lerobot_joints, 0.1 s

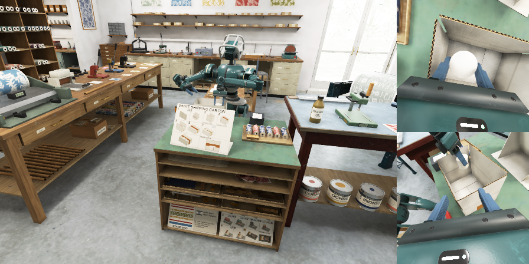R joints 64 45 -47 87 -61 77 -55, 513 -127 239, 0 87 -50, 100 0 -1, 70. L joints 91 31 -84 100 -108 94 87, 521 119 173, 33 9 -94, 34 -94 2, 56. Torso joints 373. Base. Camera 2136 871 786, -78 -45 -44, -51 86 1
{"right_j1.pos": 63.9, "right_j2.pos": 44.7, "right_j3.pos": -47.0, "right_j4.pos": 86.7, "right_j5.pos": -61.2, "right_j6.pos": 76.9, "right_j7.pos": -54.7, "right_grip.pos": 64, "left_j1.pos": 91.1, "left_j2.pos": 30.7, "left_j3.pos": -84.2, "left_j4.pos": 99.5, "left_j5.pos": -108.1, "left_j6.pos": 94.0, "left_j7.pos": 87.0, "left_grip.pos": 51, "t1.pos": 373.4, "forward.pos": 0.0, "left.pos": 0.0, "turn_left.pos": 0.0}

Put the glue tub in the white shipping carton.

{"right_j1.pos": 63.9, "right_j2.pos": 44.7, "right_j3.pos": -47.0, "right_j4.pos": 86.8, "right_j5.pos": -61.2, "right_j6.pos": 76.9, "right_j7.pos": -54.8, "right_grip.pos": 64, "left_j1.pos": 85.9, "left_j2.pos": 31.1, "left_j3.pos": -87.1, "left_j4.pos": 99.5, "left_j5.pos": -113.4, "left_j6.pos": 89.1, "left_j7.pos": 87.9, "left_grip.pos": 45, "t1.pos": 373.5, "forward.pos": 0.0, "left.pos": -0.2, "turn_left.pos": 0.0}
